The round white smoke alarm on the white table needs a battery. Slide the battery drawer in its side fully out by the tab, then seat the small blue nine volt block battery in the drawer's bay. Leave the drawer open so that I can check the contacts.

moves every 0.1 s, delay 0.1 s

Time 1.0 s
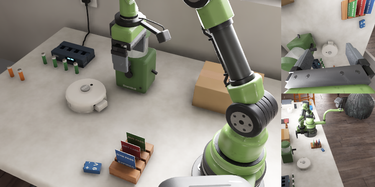C541 R491608412500600500458500409094

hold
R496502502500501500500
R489506504500502500500
R479514509500505500500
R468524513500507500486
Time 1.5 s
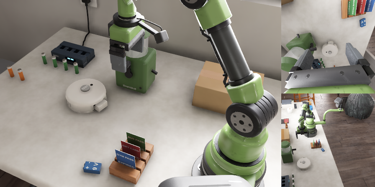C541 R490608413500600500457500410094

R462535516500510500500
R460543516500511500489
R464551515500512500500
R469556513500512500491
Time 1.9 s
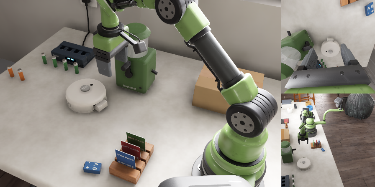C541 R477620418500600500447500415069

R476557510500511501500
R483554507501510501500
R490545504501508501500
R495534502
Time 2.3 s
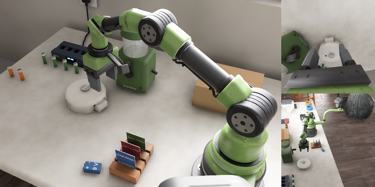C541 R470637421500600500438500422060

R498522501
R499511501500501500500
hold
hold
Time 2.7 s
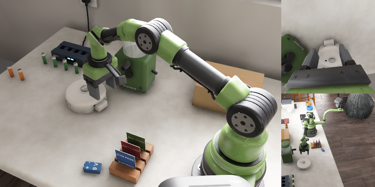C541 R469644422500600500435500424060

hold
R500502500500500500497
R500511499500500500497
R500522499
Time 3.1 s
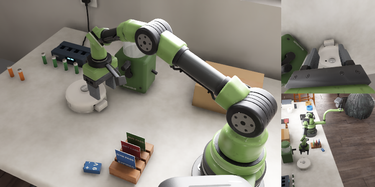C541 R469645422500600500435500424057

R500534499
R500541500
R500538500
R500529500
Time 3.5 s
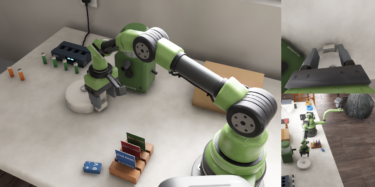C541 R469655421500600500435500424057

R500517500
R500508500
hold
R500501500500500500460
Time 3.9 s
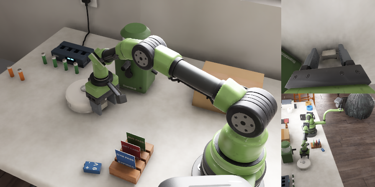C541 R469661421500600500435500424057

R500500500500500500460
R500500500500500500460
R500500500500500500490
R500500500500500500490
R500500500500500500490
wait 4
R500503500
R500505500
R501506499
R504506497
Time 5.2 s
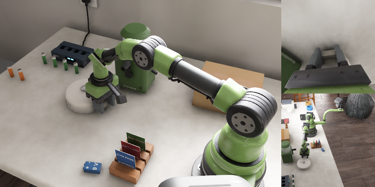C541 R469661421500600500435500424038

R507506494
R511505491
R517504486
R521503482
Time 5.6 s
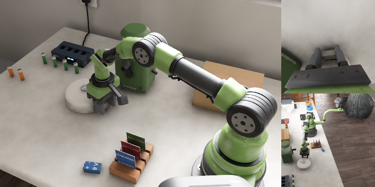C541 R470661421499600501435500424038

R524502480
R525502479
R522502481
R519501484
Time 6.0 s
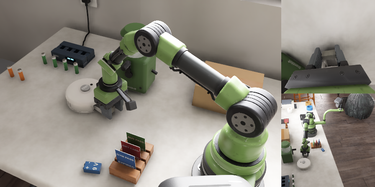C541 R476661416499600501435500424038

R514501488
R509500492
R505500495
hold
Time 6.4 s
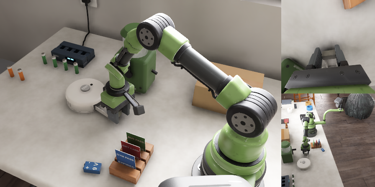C541 R481661411499600501435500424038

hold
R501501499
hold
hold
R501500500500500500511
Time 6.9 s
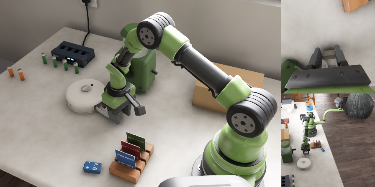C541 R482661410500600500435500424038

hold
hold
hold
R499495499
R498486497
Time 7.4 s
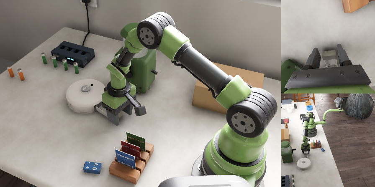C541 R482661410500600500435500424049

R495477486500498500500
R489473469500494500500
R483476452500488499500
R479482440500482499500
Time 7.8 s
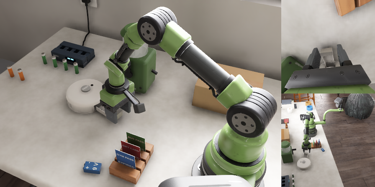C541 R481656406500600500437500423049

R477490434500478500496
R477495431499475500500
R477499432499474500496
R478502435499474500500
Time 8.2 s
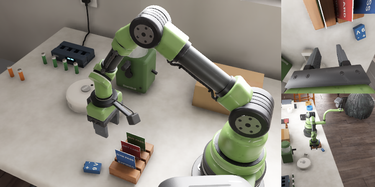C541 R474651387500600501455501411045

R481506445499477500500
R486509459499482500500
R491510474499487500500
hold
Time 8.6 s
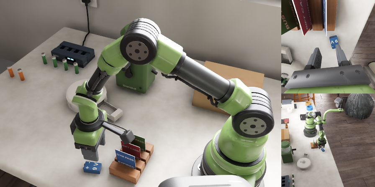C541 R467652368500600500479501402042

hold
hold
hold
hold
